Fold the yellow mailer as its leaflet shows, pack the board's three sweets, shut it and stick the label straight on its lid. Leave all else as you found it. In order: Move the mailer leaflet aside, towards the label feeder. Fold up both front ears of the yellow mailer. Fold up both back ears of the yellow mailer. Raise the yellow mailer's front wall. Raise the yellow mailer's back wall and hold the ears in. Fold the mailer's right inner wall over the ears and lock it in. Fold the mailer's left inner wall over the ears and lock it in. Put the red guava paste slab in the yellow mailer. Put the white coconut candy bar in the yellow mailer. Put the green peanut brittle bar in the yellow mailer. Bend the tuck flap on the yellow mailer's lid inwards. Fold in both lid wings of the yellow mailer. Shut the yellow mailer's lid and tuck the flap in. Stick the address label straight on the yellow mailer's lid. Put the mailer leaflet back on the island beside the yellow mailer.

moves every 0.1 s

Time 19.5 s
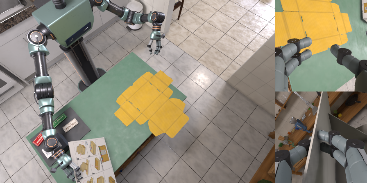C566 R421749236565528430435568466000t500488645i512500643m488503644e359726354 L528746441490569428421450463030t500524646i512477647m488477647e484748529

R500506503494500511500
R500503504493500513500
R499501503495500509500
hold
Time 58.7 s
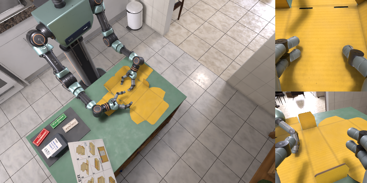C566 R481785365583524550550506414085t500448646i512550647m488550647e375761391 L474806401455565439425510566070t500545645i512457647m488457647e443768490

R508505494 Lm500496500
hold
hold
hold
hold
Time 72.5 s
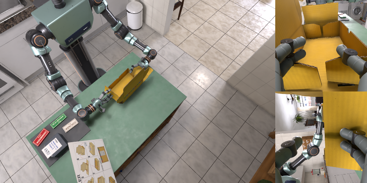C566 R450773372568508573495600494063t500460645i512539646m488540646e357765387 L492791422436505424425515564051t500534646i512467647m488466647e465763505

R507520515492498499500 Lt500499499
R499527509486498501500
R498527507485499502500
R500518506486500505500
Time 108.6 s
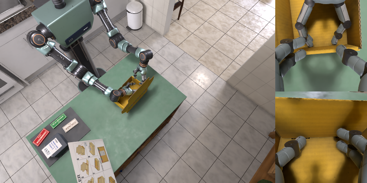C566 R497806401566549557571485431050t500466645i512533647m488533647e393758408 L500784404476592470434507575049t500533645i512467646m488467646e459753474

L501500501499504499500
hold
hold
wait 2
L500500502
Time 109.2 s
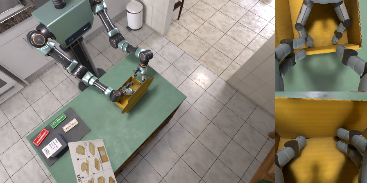C566 R497806401566549557571485431050t500466645i512533647m488533647e393758408 L500785404476592470435508576049t500533645i512467646m488467646e459753474

L500499504
Rt500493501
hold
L501500501
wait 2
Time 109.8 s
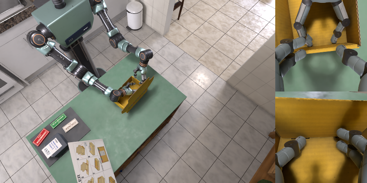C566 R497806401566549557571485431050t500466645i512533647m488533647e393758408 L500785405476592470435508576049t500533645i512467646m488467646e459754475

R501508503498499500500 L501504500501499499500
R502507503 L502509499503499498500
R502507503498499500500t500494501 L501512499503499498500
L501510499502500498500
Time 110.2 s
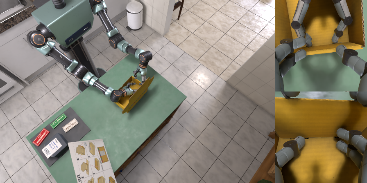C566 R498806401565549558572485432051t500465645i512533647m488533647e394757407 L501787404479594473435507575050t500534645i512467646m488468646e458753474

L500511500
R500507503t500496501 L500514500
R498507500 L500518501t500500501m500499501
R497507498 L500521501
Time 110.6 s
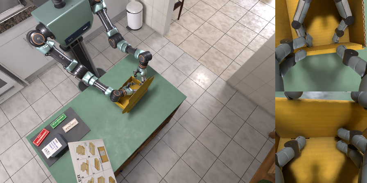C566 R497806401565549558572485432050t500466645i512534647m488533647e395757407 L501788404480594473435508576050t500534644i512467646m488468646e458753473

R499507500t500495501 L500524501
R502507502t500495501 L500527501t500501502
Ri500499500 Lm500499501
Lt500501503
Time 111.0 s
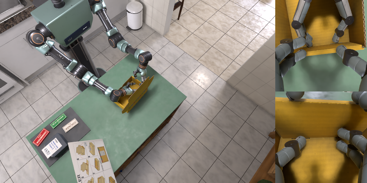C566 R497806401565549558572484432050t500466646i512534647m488533647e395756407 L500788404479594474435507576050t500534644i512467646m488468646e458752473

R500507499 L500527501m500498502
R498507497i500498500
R504502499500500501500 L504502499500500500500t500502503i500499500m500497502
Rt500495500i500499500
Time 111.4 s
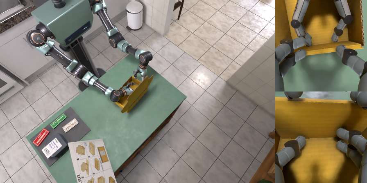C566 R498806401565549558572485432052t500464646i512532647m488533647e395757406 L501787404479595475435505576051t500535646i512467646m488466647e459752472

Lt500503502
Rt500499500i500501500 Lt500499500
Rt500501500
R497501501499500499500t500502500i500499500m500497500 L498504501498500500500t500497499i500501500m500499500
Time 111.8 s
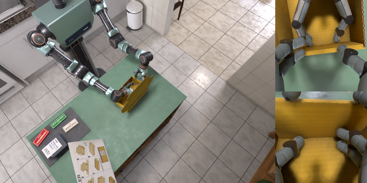C566 R498806400565549558572485432053t500463646i512533647m488533647e395757407 L502787404479594474435506576053t500536647i512466646m488465648e459752472

R493497497498500499500t500508499i500494499m500493499 L497502501496500502500t500497499m500501499
R486491491497500499500t500514497i500489498m500489498 L496500502493499505500
R478479479t500501500i500501500m500502500 L495498503491499506500m500502499
R470469469499500499500 L496497504489498506500
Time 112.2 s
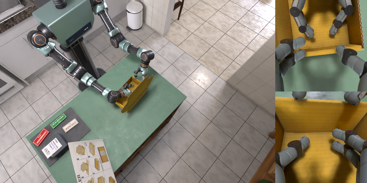C566 R492801394565550557572483432040t500471645i512528646m488528646e390761408 L501787404473590466434508575050t500533646i512467646m488466647e459754476

R467465464i500507501 L502498508488496507500
R466465463 L509501512486493509500
R468466463 L513503515485492511500t500501500
R470468466 L513505515485492511500
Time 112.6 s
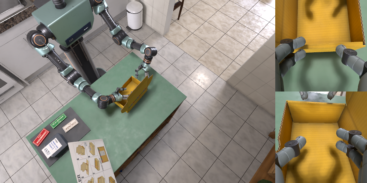C566 R479787379566550556572483432049t500466646i512533646m488533647e381763399 L504787408466578447426513566050t500533646i512467646m488466647e463759487

R472471473 L510511512487492508500
R474475479t500495500i500505500m500505500 L506519509490492506500
R476477483t500487500i500513500m500513500 L503522507491492505500
R475481482499500501500t500479500i500521500m500521500 L503524506490493505500
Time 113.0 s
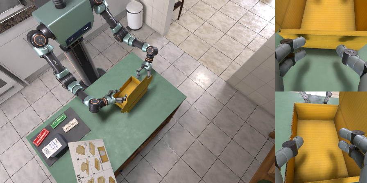C566 R469777370565550556572483432064t500459646i512540647m488540647e373762391 L507795411466565432418515555050t500534646i512467646m488466647e464762498

R468493477496503504500t500479500i500521500m500521500 L500530501487498507500
R461505471492505508500 L497532497486502508500
R456511469489506510500 L495521494491503505500
R455509469488506511500 L492507491
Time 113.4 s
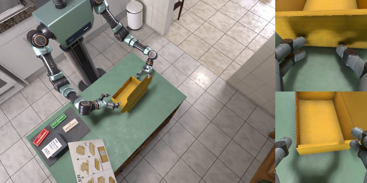C566 R453779358563564545569482430099t500441646i512557647m488557647e362762385 L506805409460552424417516554050t500534646i512467646m488466647e465762500

R452507471488506511500 L486499484
R452504472488505512500 L479498477500501499500
R451502474487505512500 L474498468500502500500
R451500475486505513500 L471499462500503500500
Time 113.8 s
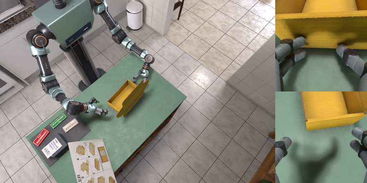C566 R433781346554580528566480428099t500441646i512557647m488557647e346760379 L498805399459552425419516556050t500534646i512467646m488466647e461763494

R452498478487505513500 L469499459
R452495480486505513500 L467499456500502499500
R453492483486504513500 L467499458500503500500
R455490486486503512500 L470498462500503500500
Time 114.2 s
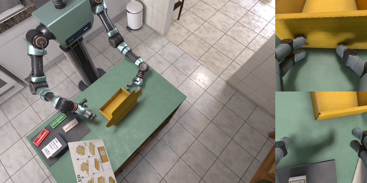C566 R414779337539592507565478428099t500441646i512557647m488557647e330754374 L485805381456552427421516559050t500534646i512467646m488466647e455759481

R458487488485502513500 L474498468500502500500
R461486491485502513500 L482497478
R462483494485501513500 L500490499
R463482496485501513500 L515486516500501500500
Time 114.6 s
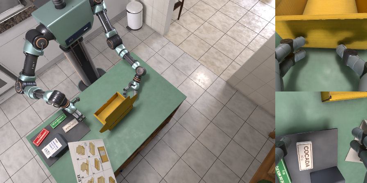C566 R397774332522597486568475431099t500441646i512557647m488557647e316743370 L480802375455552427422516560050t500534646i512467646m488466647e453756474

R465480498485500512500 L514488517
R470481500486500511500 L506494508
R481488500492499507500
R492496500497500503500
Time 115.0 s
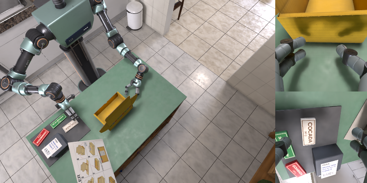C566 R387768331510595471571473435099t500441646i512557647m488557647e305728366 L483800377454552428422516561050t500534646i512467646m488466647e455757477

hold
R500499502
hold
hold
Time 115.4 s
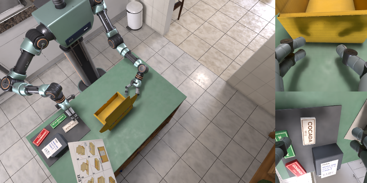C566 R387768331510595471571473435099t500441646i512557647m488557647e305728366 L483800377454552428422516561050t500534646i512467646m488466647e455757477

L499498503
hold
hold
hold
R483503492506497505500t500507500i500495500m500496500
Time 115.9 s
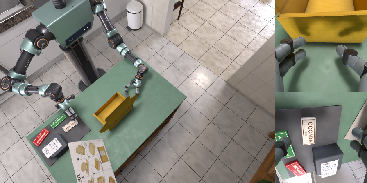C566 R387768331510595471571473435099t500441646i512557647m488557647e305728366 L483800378454552428422516561050t500534646i512467646m488466647e455757477

R466507481512495510500t500514500i500488500m500489500
R456508475515495512500i500488500m500489500
R456508475515495510500i500495500m500490500
R458508477513494509500i500495500m500495500
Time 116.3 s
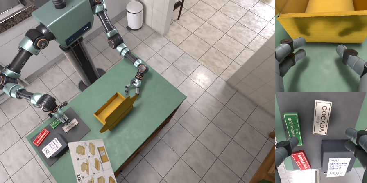C566 R372772322497599490578496438076t500454646i512547647m488547647e302716364 L483800378454552428422516561050t500534646i512467646m488466647e455757477

R457508477512494509500t500494500i500497500m500498500
R458509478511494508500t500507500i500487499m500489499
R457509477510494506500t500501500i500498500m500499500
R456509477508494505500t500505500i500497500m500497500
